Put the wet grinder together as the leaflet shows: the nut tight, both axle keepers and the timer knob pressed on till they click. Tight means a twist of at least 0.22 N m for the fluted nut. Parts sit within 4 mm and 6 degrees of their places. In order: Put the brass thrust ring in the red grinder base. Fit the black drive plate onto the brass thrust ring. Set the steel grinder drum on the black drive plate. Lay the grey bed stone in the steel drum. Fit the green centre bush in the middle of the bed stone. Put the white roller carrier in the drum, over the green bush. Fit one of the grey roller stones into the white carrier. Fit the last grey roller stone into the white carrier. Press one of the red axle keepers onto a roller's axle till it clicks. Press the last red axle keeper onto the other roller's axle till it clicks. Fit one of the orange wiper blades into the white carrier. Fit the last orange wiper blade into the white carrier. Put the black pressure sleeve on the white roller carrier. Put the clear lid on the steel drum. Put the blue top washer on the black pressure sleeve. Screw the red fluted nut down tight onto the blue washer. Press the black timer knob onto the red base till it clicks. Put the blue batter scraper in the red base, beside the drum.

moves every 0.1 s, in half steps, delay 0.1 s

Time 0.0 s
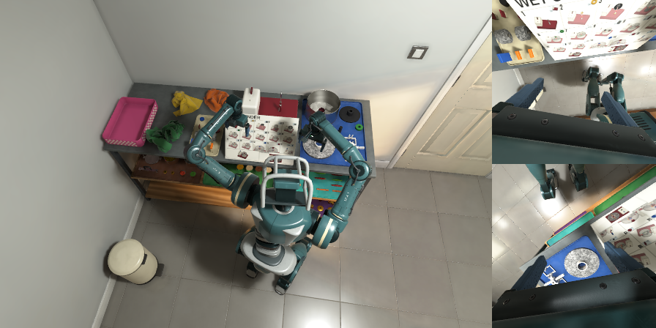C558 R572827476500600500412500548110e614787415 L477815495500600501587500451110e431783440

hold
R500496500 L500496500
R500488500e500488500 L500488500e500488500
R500476500e500476500 L500478500e500476500
R500466500e500464500 L500466500e500464500
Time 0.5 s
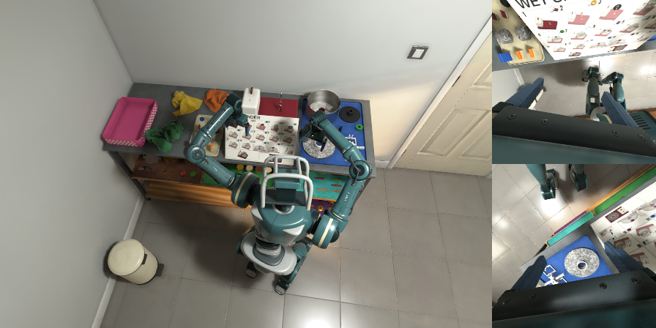C558 R572824476500600500412500548110e613784415 L477813495500600501587500451110e431781439

R500456500e498458500 L500456500e500458500
R500446500e496454500 L500446500e504452500
R500448500e498454500 L500450500e502454500
R500454500e500456500 L500454500e500456500
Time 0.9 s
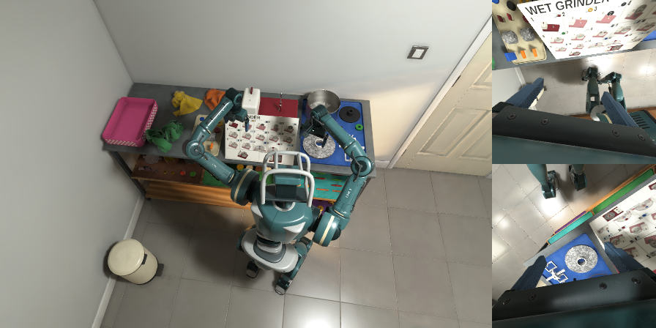C558 R572814476500600500413500548110e613775415 L477803495500600501587500451110e432771439

R500456500e500456500 L500456500e500456500
R500456500e500456500 L500454500e500456500
R500456500e500456500 L500456500e500456500
R500456500e500456500 L500456500e500456500
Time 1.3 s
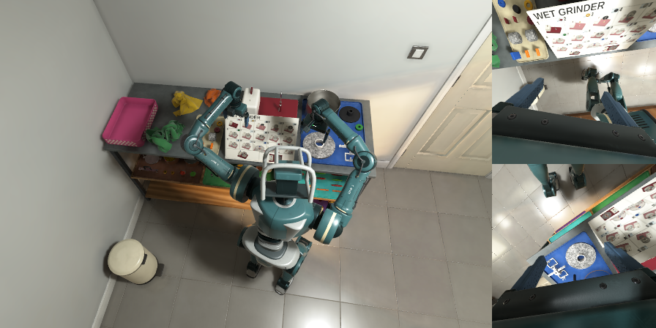C558 R572804476500600500413500548110e613766415 L477793495500600501587500451110e432762439

R500458500e500456500 L500458500e500456500
R500458500e500458500 L500458500e500458500
R500460500e500458500 L500460500e498458500
R500458500e500458500 L500458500e500458500
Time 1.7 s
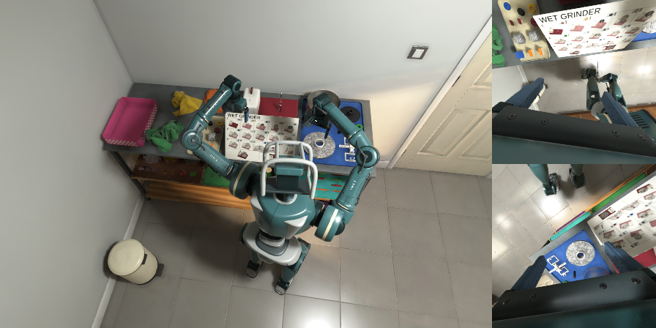C558 R572797476500600500413500548110e613759415 L477786495500600501587500451110e432755439

R500458500e500458500 L500458500e500458500
R500458500e500458500 L500458500e500458500
R500458500e500458500 L500458500e500458500
R500460500e500460500 L500460500e500460500
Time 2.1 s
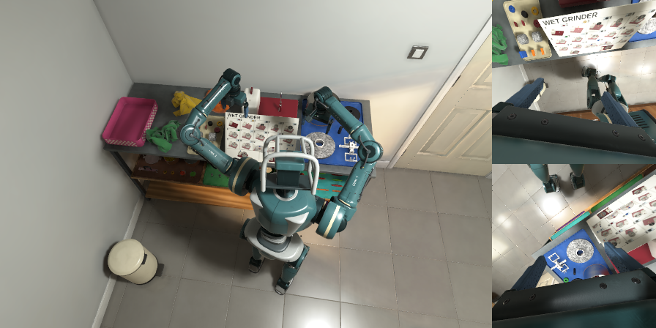C558 R572787476500600500412500548110e613748415 L477776495500600501587500451110e432744439

R500462500e500460500 L500462500e500460500
R500464500e502460500 L500464500e498460500
R500474500e504462502 L500474500e494464501
R500486500e504476502 L500486500e496478500
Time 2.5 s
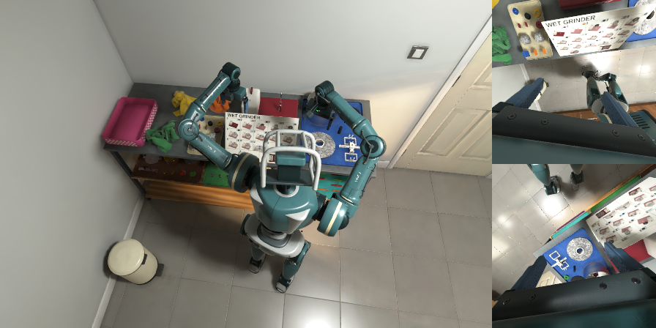C558 R572780476500600500412500548110e613740415 L477769495500600501587500451110e431736440

R500496500
hold
hold
hold
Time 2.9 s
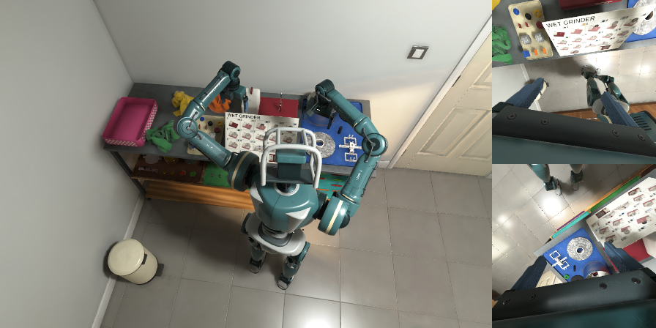C558 R572779476500600500413500548110e614739415 L477768495500600501587500451110e431736440

L500498500
E508500
E530499
E563497
E597496
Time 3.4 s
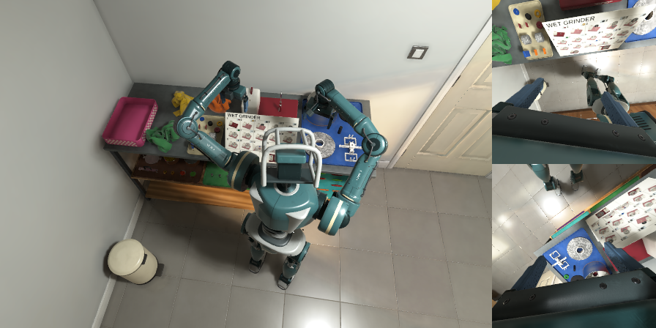C558 R572779476500600500412500548110e614739415 L477768495500600501587500451110e431736440

E622495
E631495
E623495
E599496
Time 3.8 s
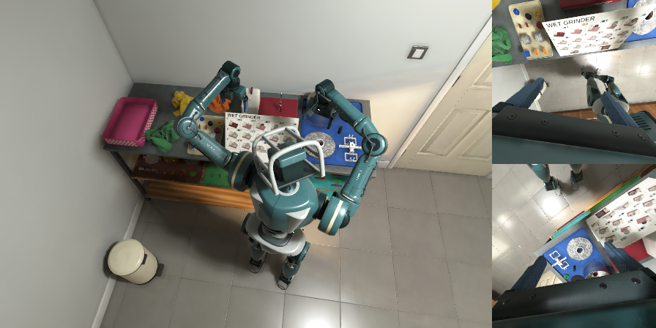C558 R572779476500600500412500548110e614739415 L477768495500600501587500451110e431736440

E564497
hold
hold
hold
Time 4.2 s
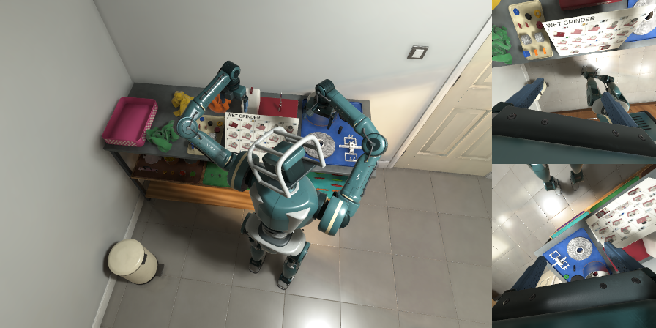C558 R572779476500600500412500548110e614739415 L477768495500600501587500451110e431736440

hold
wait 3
B499503502
B498509507
B497516513
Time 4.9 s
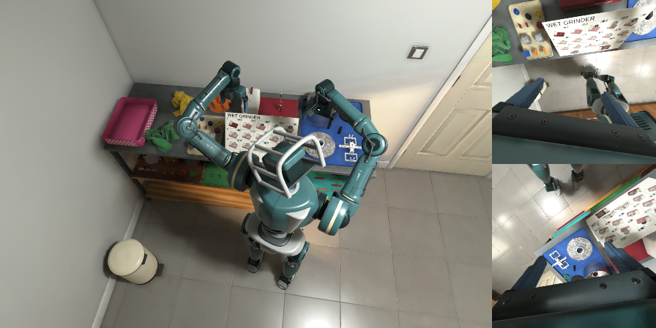C558 R572779476500600500412500548110e612739416 L477768494500600501588500452110e429735439

B495523519
B493528523
B492532526
B492534528
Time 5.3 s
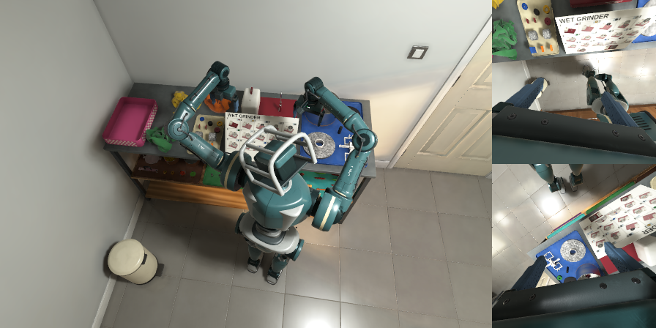C558 R556779482500600500410500543110e599739424 L460768494500600501590500457110e415735436

B492536529
B492535528
B492533527
B493529524
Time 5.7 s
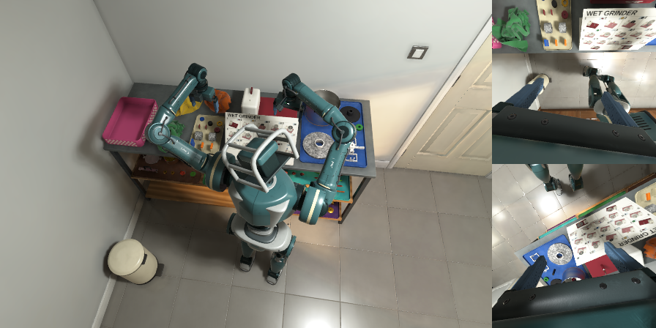C558 R533779488500600500407500536110e581739434 L437768493500600501593500464110e397736431

B495525520
B496519515
B497512510
hold
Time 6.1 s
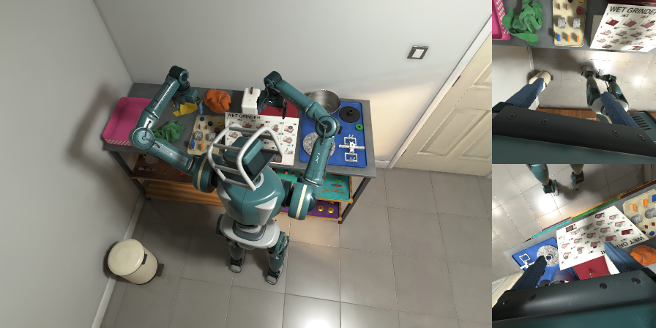C558 R518779491500600500405500530110e570739439 L421768490501600501595500469110e386736427

B500504504
B500509507
B500516513
B500523518
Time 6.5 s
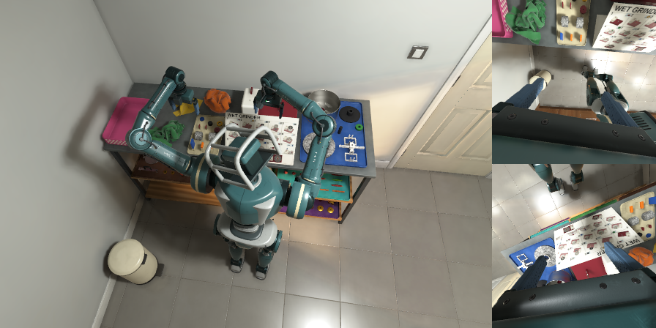C558 R515779492500600501404500529110e566739441 L418768489500600501596500471110e383735426

B499529523
B499533526
B499535528
B499536529
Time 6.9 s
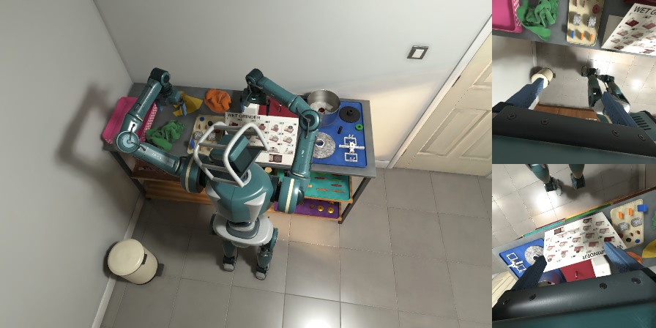C558 R496779496500600500402500522110e549739450 L399768488500600501597500477110e368735421

B498535528
B499533527
B499529524
B499525520
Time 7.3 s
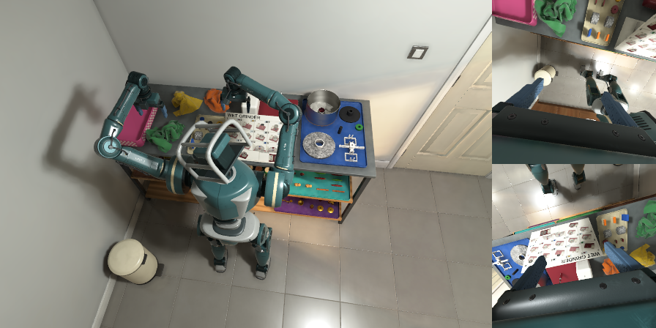C558 R473779500500600500401500514110e531739458 L377768483500600501599500485110e352736415

B499519515
B500512510
hold
B501504503
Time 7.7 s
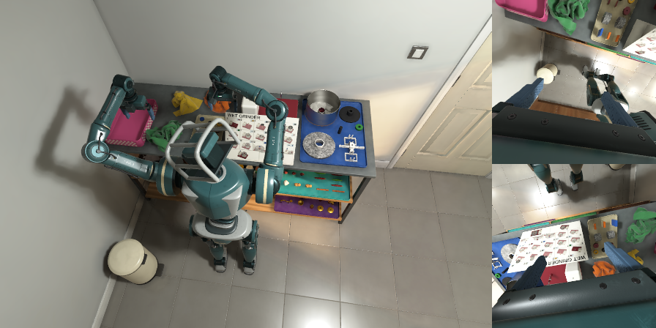C558 R462779501500600500401500511110e524739461 L367768481500600501599500489110e346736412

B502509507
B503517513
B504523518
B505529522
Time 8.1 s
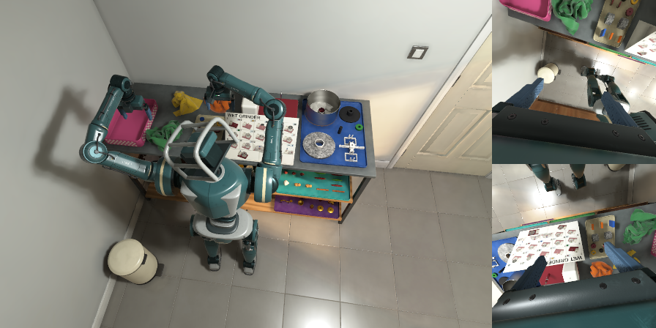C558 R455779502500600501400500508110e516739465 L361768480500600501600500492110e340735410

B505533525
B505536528
B505536528
B506535527
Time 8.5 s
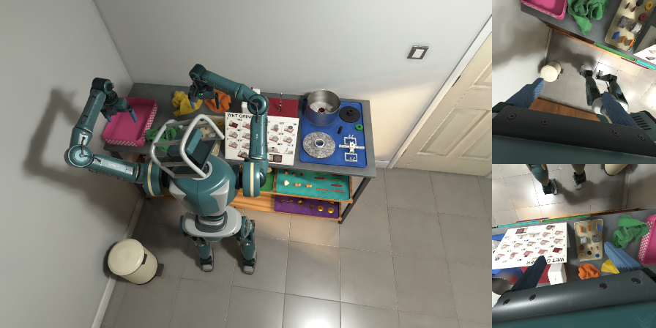C558 R437779505500600500400500502110e502739471 L344768477500600501600500498110e329735406

B505533526
B505529523
B504524519
B503519515
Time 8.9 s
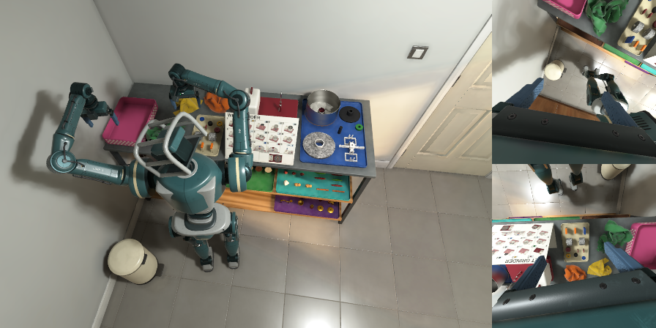C558 R413779507500600500400500493110e479739478 L323768471500600501600500506110e313736399

B502512510
B501506505
B502505505
B504510509
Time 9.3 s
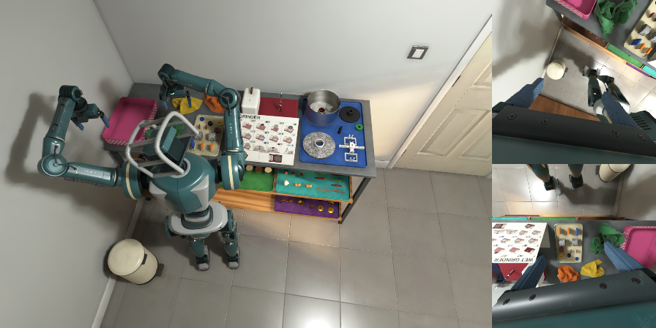C558 R406779507500600500400500491110e474739480 L316768469500600501600500509110e309736397

B506515513
B506514512
hold
B501502501
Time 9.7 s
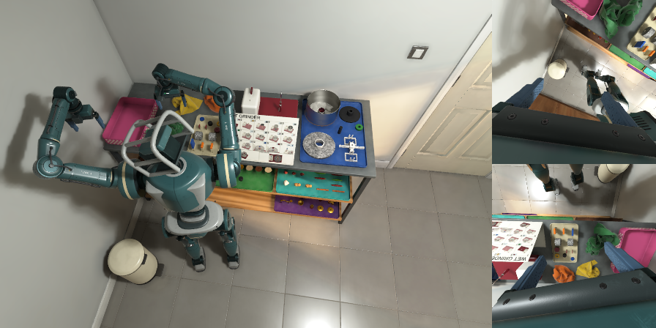C558 R397779508500600500401500488110e467739483 L309768467500600501599500512110e305735396

B500501500
B501502502
B501503503
B502504504
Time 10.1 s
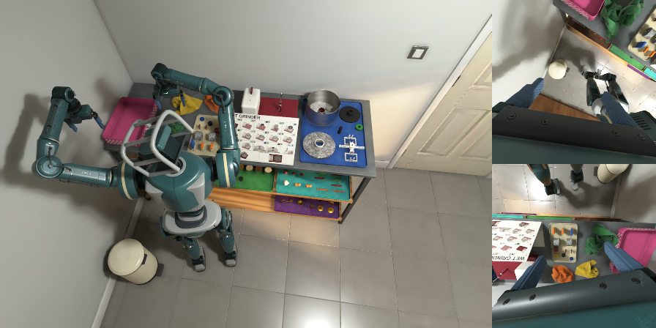C558 R396779508500600500401500487110e465739483 L309768467500600501599500512110e304735395

B502505504
B502506505
B502507506
B503508507
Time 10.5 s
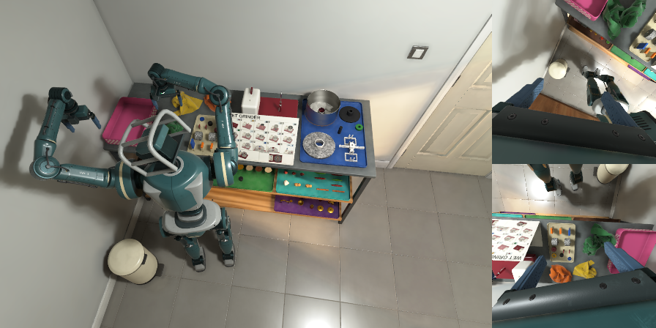C558 R394779509500600500401500486110e463739484 L306768466500600501599500513110e302736395

B504508507
B504508507
B503508507
B503509508
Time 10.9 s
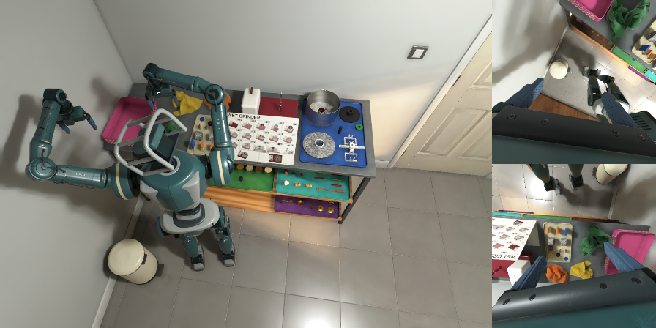C558 R388779509500600500401500484110e458739486 L301768465500600501599500515110e299736393

B504510509
B504510509
B504510509
B504511509
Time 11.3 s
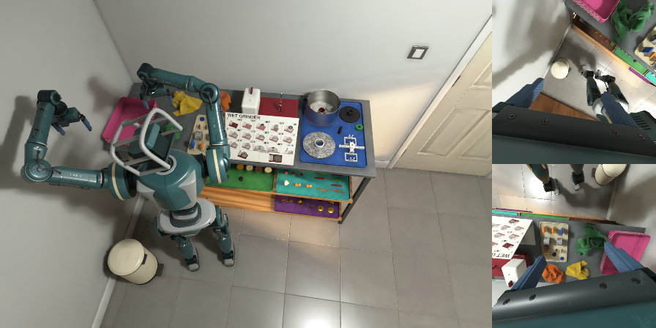C558 R381779509500600500402500482110e452739488 L296768463500600501598500518110e295735391

B505511509
B505510509
B504510509
B504510509
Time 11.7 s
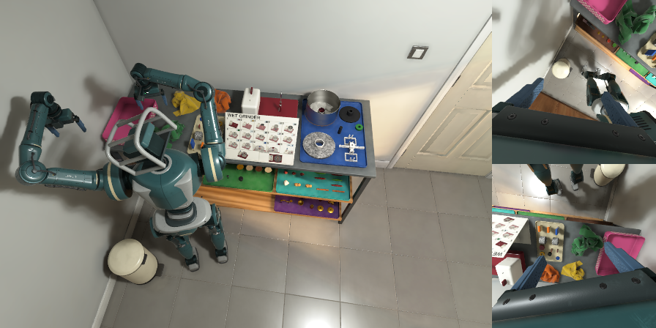C558 R374779510500600500402500479110e445739491 L290768461500600501598500520110e291736390

B504510508
B504510508
B503509508
B503509508
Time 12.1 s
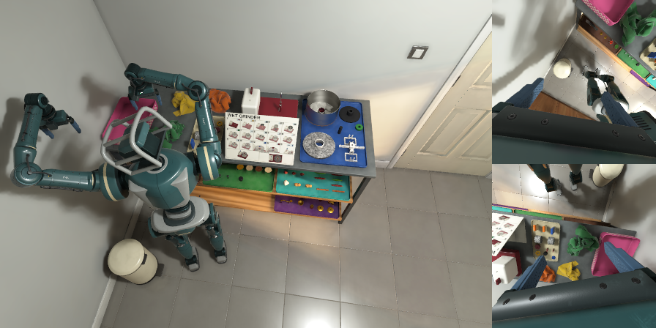C558 R366779510500600500403500477110e437739493 L284768459500600501597500523110e286736387

B503508507
B504508507
B503507506
B503506505
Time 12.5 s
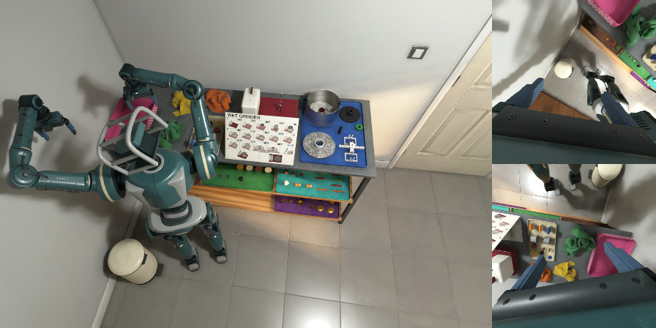C558 R361779509500600500403500475110e433739494 L280768457500600501597500525110e284736386

B502505504
B502504504
B501504504
hold
